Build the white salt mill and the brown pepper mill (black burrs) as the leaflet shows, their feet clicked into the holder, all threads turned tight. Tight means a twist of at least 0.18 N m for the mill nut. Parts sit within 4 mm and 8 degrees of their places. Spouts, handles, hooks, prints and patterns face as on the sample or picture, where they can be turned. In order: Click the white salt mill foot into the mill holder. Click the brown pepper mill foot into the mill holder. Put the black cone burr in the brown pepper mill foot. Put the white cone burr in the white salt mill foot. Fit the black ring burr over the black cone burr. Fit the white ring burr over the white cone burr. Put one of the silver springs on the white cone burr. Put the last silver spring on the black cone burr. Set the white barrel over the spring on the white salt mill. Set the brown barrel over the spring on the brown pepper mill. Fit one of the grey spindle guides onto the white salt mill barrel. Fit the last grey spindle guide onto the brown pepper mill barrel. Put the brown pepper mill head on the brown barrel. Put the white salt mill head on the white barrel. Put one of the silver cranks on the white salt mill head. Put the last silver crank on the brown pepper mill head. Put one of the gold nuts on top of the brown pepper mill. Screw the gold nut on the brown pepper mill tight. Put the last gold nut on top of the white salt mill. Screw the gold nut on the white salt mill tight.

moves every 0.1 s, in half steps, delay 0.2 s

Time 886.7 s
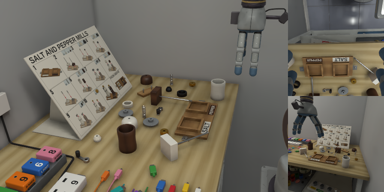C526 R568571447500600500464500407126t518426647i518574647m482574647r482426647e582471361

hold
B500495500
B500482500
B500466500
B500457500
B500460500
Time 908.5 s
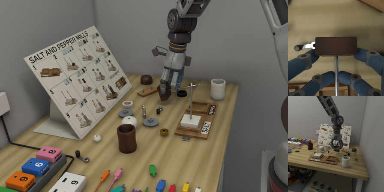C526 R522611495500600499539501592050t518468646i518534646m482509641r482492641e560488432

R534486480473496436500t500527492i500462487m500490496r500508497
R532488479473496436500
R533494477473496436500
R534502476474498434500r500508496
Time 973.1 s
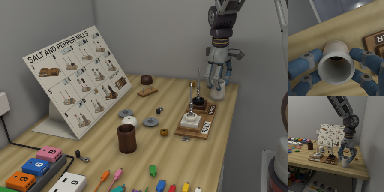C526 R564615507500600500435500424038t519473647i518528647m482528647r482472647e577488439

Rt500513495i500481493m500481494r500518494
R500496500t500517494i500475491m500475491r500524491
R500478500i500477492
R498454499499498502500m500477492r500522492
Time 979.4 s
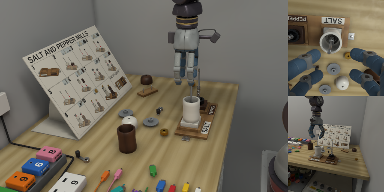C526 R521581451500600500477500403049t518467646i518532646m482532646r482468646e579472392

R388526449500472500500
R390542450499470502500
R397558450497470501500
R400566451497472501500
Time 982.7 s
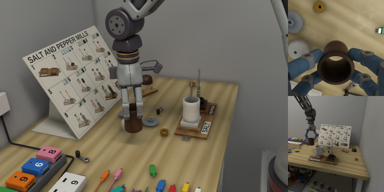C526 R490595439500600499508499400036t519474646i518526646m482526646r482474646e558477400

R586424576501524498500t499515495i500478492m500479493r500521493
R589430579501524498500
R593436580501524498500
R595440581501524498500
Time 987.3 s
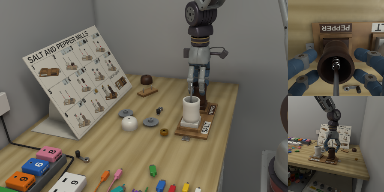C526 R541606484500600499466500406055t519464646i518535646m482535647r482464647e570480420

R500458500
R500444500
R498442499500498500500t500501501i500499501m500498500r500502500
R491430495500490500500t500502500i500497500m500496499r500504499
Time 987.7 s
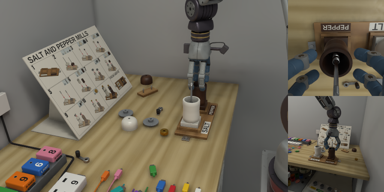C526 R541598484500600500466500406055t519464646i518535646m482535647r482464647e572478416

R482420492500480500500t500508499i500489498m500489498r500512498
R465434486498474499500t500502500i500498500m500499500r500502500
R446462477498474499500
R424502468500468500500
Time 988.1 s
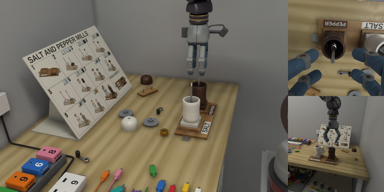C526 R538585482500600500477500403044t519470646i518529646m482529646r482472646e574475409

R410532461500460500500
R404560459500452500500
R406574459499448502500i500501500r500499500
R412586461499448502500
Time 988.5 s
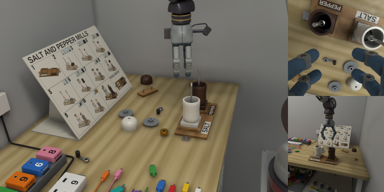C526 R521590475501600500503500400049t519467647i518532647m482533647r482468647e567477410

R417594465499452502500
R426596468499456502500
R438594472499462502500
R460578482500474500500
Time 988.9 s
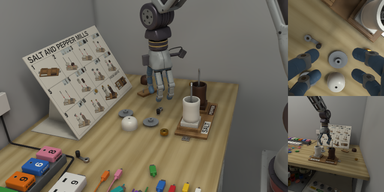C526 R504608468501600499537499407050t519467647i518533647m482533647r482467647e553483417

R478556490500484500500
R492528497
hold
hold
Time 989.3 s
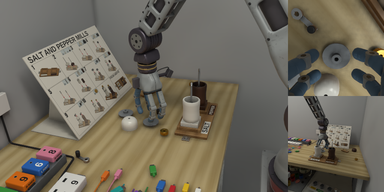C526 R498621465501600499550499413050t519467647i518533647m482533647r482467647e545489422

hold
R503514499
R504530499
R504538499
R503530499
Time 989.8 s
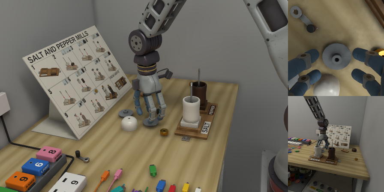C526 R498622465501600499549499413050t519467647i518533647m482533647r482467647e544490423

R500518500
hold
hold
R500504500t500504500i500496500m500496500r500503500
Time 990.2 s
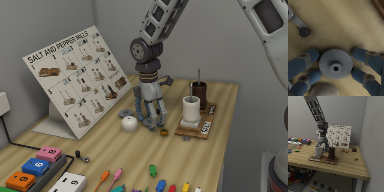C526 R498627465500600499549499413050t519467647i518533646m482533646r482468646e542491424

Rt500505500i500495500m500495500r500504500
R500502500t500505500
Rt500505500i500495500m500495500r500504500
Rt500505500i500495500m500495500r500504500
Rt500501500i500495500m500495500r500504500
Ri500500499m500501500r500500501
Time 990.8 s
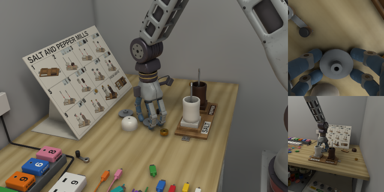C526 R498627465501600499549499413041t519472647i518529647m482529647r482471646e543491424

Rt500507498i500491498m500491498r500508498
R500500500t500514496i500483495m500482495r500517495
R500486500t500518494i500475492m500475492r500524492
R501464498
R505430498502502501500i500478493
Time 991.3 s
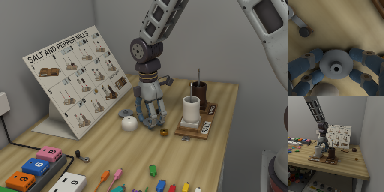C526 R499627465501600499549499413036t519475646i518527646m482528646r482473646e543491424

R512404496500506500500
R527386495500510500500
R539384490500510500500
R556388483500510500500
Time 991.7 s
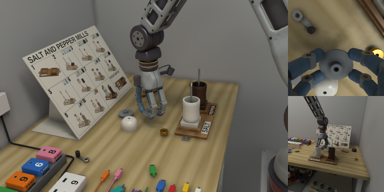C526 R500611464500600500547500412034t520476646i518526646m482527646r482474646e552483416

R568396479498512499500
R582408477498512499500
R591424476500510500500
R587454475500508500500
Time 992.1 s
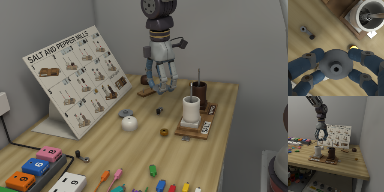C526 R514587460500600500539500408034t520476646i518526646m482527646r482474646e570474402

R575482477499506497500
R549510485499504497500
R528522493
R510520497500502500500
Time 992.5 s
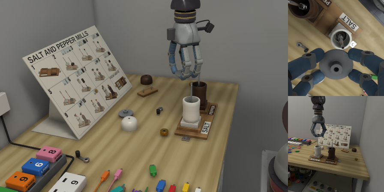C526 R529581456500600499535500406034t520476646i518526646m482527646r482474646e580472391

hold
hold
hold
R502506501
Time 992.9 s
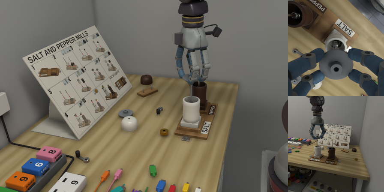C526 R531584455500600500534500406034t520476646i518526646m482527646r482474646e580472392

R501514503
R501518503
R500516500
R500510500
hold
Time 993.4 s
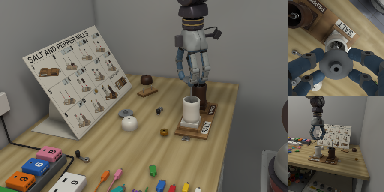C526 R531587456500600500534500406034t520476646i518526646m482527646r482474646e579472393

hold
Rt498514495i501479493m501477492r501522492
R500504500i501479493m501477492r501522492
R500530500i501479493m501477492r501522492
R500558500i501479493m501477492r501522493
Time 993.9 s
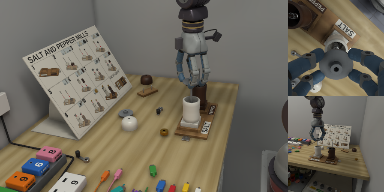C526 R531588456500600500534500406034t519476646i518526646m482527646r482474646e579472394

R500564500i501479493m501477492r501522493
R500548500i501479493m501477492r501522493
R500532500i501479493m501477492r501522493
R500522500i501479493m501477492r501522493
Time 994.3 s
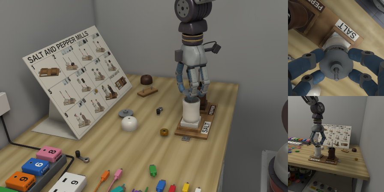C526 R531599456500600499534500406034t519476646i518526646m482527646r482474646e574473400

Ri501479493m501477492r501522493
R500504500i501479493m501477492r501522493
Ri501479493m501477492r501522493
Ri502479493m501477492r501522493
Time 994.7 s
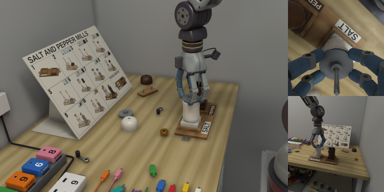C526 R531602456500600500534500406034t519476646i518526646m482527646r482474646e573474401

Ri502479493m502477492r502522493
R500502500i502479493m502477492r502522493
R500504500t499511497i501484495m501482495r501517495
Rt500504499i500494499m500494499r500506499
Rt500499500i500501500m500501500r500499500
hold
Rt500499500
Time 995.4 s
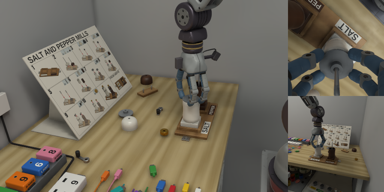C526 R531602456500600500534500406036t519475646i518526646m482528647r482473646e573474402

Ri500500499m500500499r500500499
Rt500497500i500502500m500502500r500498500
Rt499492500i500507500m500507500r500493500
Rt499491500i500508501m500508501r500492501
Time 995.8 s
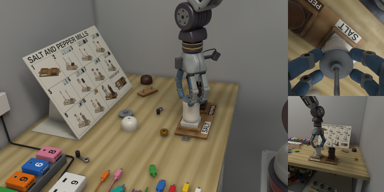C526 R531602456500600500534500406040t519473646i518529646m482530646r482471646e573474402

Rt499495500i500505500m500504500r500494500
Rr500499500
Rm500499500r500501500
Rm500499500
hold
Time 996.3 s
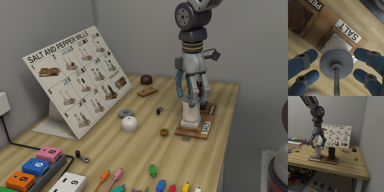C526 R531602456500600500534500406054t518465646i518535646m482535647r482465646e573474402

hold
R489484494
R476466490
R470456490
R469456492
R468456493498504499500
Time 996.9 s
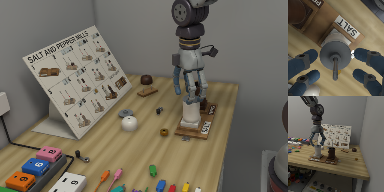C526 R526596454500600500534500406054t518465646i518535646m482535647r482465646e574473399

R464458500498512499500t500502500i500499500m500498500r500501500
R447472518500522500500i500497500m500496500r500504500
R427490534500530500500t500507499i500490499m500489498r500511499
R409518549500544500500t500501500i500500501m500499500r500501500
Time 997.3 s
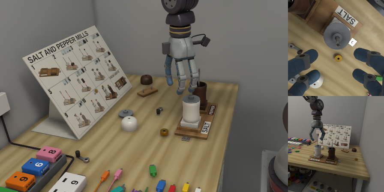C526 R519589455500600500526500403052t518467646i518534646m482533647r482466646e573473398

R402536557500554500500t500499500i500501500m500502500
R401552561500562500500i500504501
R403558562502564501500
R407568561501564503500
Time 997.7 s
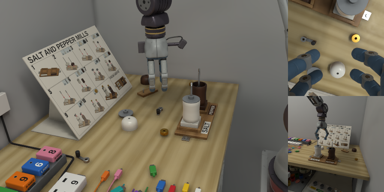C526 R498596467501600499485499401050t518467646i518533647m482532646r482468646e557480412

R412574559501562503500
R421580553502556501500
R429582546502548501500
R453570533499534502500
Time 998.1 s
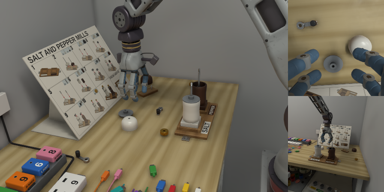C526 R482609478501600499450500413051t518467646i518533647m482533646r482468646e540493426

R475552519499522502500
R492526506
hold
R500500500502500501500
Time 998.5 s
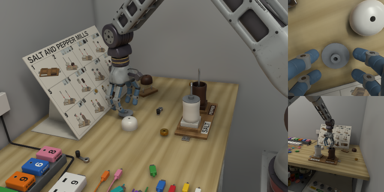C526 R475621482500600499435499424051t518467646i518533647m482533646r482468646e532502432

hold
R500500500
R502500501
R504514499
R504530499
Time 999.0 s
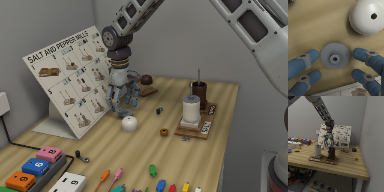C526 R475621482500600500435500424051t518467646i518533647m482533646r482468646e532502432

R503536499
R503530499
R503518499
hold
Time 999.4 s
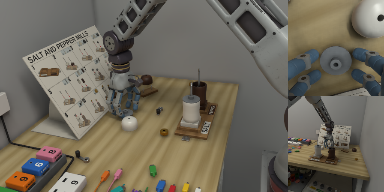C526 R476626482500600500435500424051t518467646i518533647m482533646r482468646e531504433

hold
R500504500t500503500i500497500m500497500r500503500
Rt500504500i500495500m500495500r500504500
Rt500504500
Rt500504500m500496500r500504500
Rt500504500i500495500m500496500r500504500
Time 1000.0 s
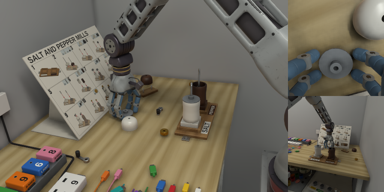C526 R476627482500600499435500424047t518470646i518533646m482530646r482469646e531504434

Rt500504500m500496500r500504500
Rt500499500i500495500m500501500r500504500
Ri500495500r500504500
R502500501i500499500r500499500
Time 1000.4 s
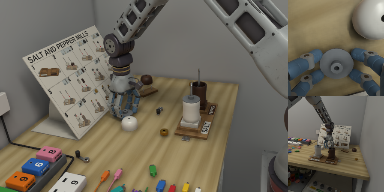C526 R476627482500600499435499424041t518473647i518530646m482528646r482473646e531504434

R502486501t500507498i500491498m500491498r500508498
R506466500t500514496i500483495m500481495r500517495
R523436500500496500500t500518495i500476492m500475492r500524492
R546416501500490500500
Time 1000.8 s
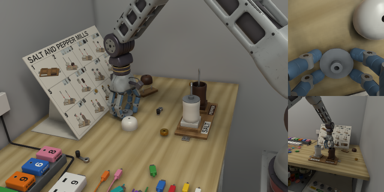C526 R476625482500600499435500424039t518473646i518528646m482527646r482474646e532503433

R571406503500486500500
R588410503500484500500
R602414503500484500500
R608420501499482497500
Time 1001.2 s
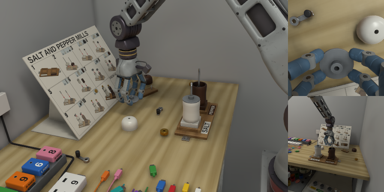C526 R489606483500600500442500418036t519475646i518527646m482526646r482476646e545491426

R611428502499482497500
R613434503501480498500
R619438505500482500500
R620446503498482499500
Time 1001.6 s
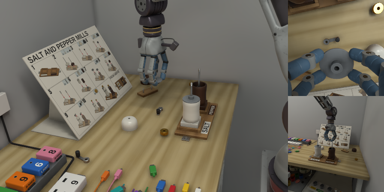C526 R509593483500600500452500413036t519475646i518527646m482526646r482476646e561481418

R617458504499486497500
R607474503501488498500
R577496503501492498500
R544512500501494498500
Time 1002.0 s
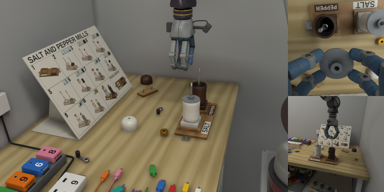C526 R533583483500600499462499407036t519475646i518527646m482526646r482476646e574475409

R516514501
R506506500
hold
hold
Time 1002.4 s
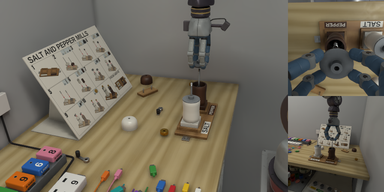C526 R541584484500600500466500406036t519475646i518527646m482526646r482476646e576475409

R499506502
R499514502
R499518502
R500514500
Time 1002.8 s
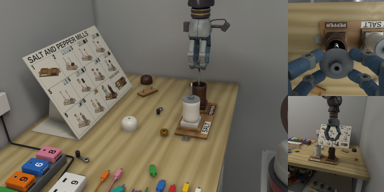C526 R541586484500600500465500406036t519475646i518527646m482526646r482476646e575475409

R500510500
hold
hold
hold
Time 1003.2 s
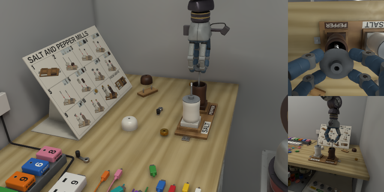C526 R541587484500600500465500406036t519475646i518527646m482526646r482476646e575476410

R500530500
R500558500
R500566500
R500548500
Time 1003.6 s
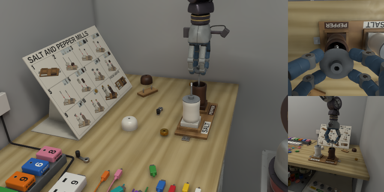C526 R541593484500600500465500406036t519475646i518527646m482526646r482476646e574477413

R500534500
R500522500
R500510500
hold
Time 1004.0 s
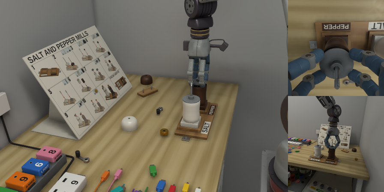C526 R541601484500600500465500406036t519475646i518527646m482526646r482476646e572478417

hold
R500502500
R500504500t499511497i501483496m501483495r501516495
R500504500t500504499i500494499m500494499r500506499
Rt500499500i500501500m500501500r500499500
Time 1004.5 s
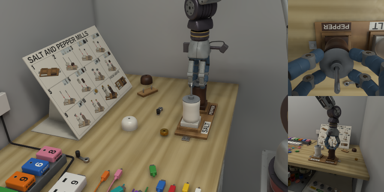C526 R541602484500600500465500406037t519475646i518527646m482526646r482475646e571479418

hold
Rt500499500
Ri500500499m500500499r500500499
Rt500497500i500502500m500502500r500498500
Rt500493500i500507500m500507500r500492500
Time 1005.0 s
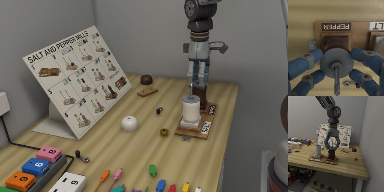C526 R541602484500600500465500406041t519473646i518529646m482528646r482473646e571479418

Rt499492500i500508501m500508501r500491501
Rt499495500i500505500m500505500r500493500
Ri500501500m500501500r500497500
Ri500498500
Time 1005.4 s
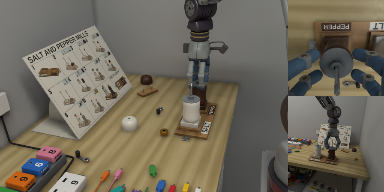C526 R541602484500600500465500406054t519466646i518535646m482534646r482466646e571479418

hold
hold
R488482504
R476464509
R468454512
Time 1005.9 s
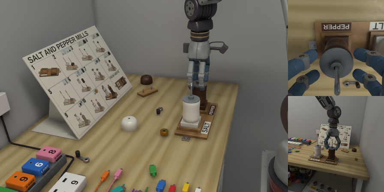C526 R541601484500600500465500406053t518465646i518534646m482535646r482465646e571479418

R468454512
R466454520
R466458533t500501500i500499500m500499500r500501500
R454474560t500502500i500496500m500496500r500504500
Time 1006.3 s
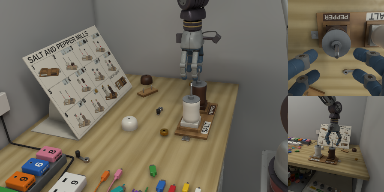C526 R533590488500600500465500406053t518465646i518534646m482535646r482465646e570478416

R441490587t500507499i500489498m500489498r500511498
R431512608t500501500i500499500m500499500r500501500
R433524615i500502500
R433536615
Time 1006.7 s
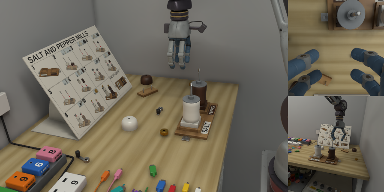C526 R521589506501600499465500406044t518469646i518528646m482529646r482471646e563485428

R435542615
R436550613
R439554610
R442556603
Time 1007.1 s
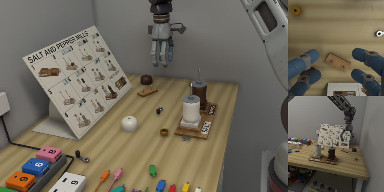C526 R510597526501600499465499406049t518467646i518532646m482532646r482467646e552503449

R445558598
R452560585501500503500
R460560573
R474552552
